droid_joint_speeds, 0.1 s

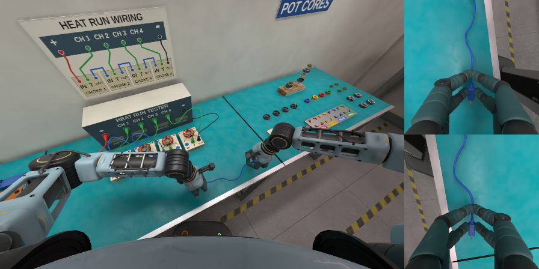R joints 90 64 -118 117 78 -57 34, 401 -232 59, 5 13 -99, 93 36 10, 0, tips 19 -3 130, 19 6 132, -19 11 130, -19 -10 130. L joints 54 36 -89 126 53 -74 107, 300 6 64, 3 -29 -96, -96 -29 5, 0, tips 18 4 130, 19 -4 132, -19 -11 131, -19 10 131. Torso joints 739. Base. Head 0 53. Camera 128 -1 631, 60 0 -80, 0 -100 0

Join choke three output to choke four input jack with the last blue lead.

[-0.12, 0.06, 0.12, 0.14, -0.16, 0.43, 0.34, 1.00, 0.000, 0.000, 0.000, 0.000, 0.000, 0.000, 0.000, 0.000, 0.000, 0.000, 0.000, 0.000, -0.34, 0.71, 0.24, 0.00, -0.13, 1.44, -0.56, 1.00, 0.000, 0.000, 0.000, 0.000, 0.000, 0.000, 0.000, 0.000, 0.000, 0.000, 0.000, 0.000, 0.000, 0.000, 0.000, 0.00, 0.00, 0.00]
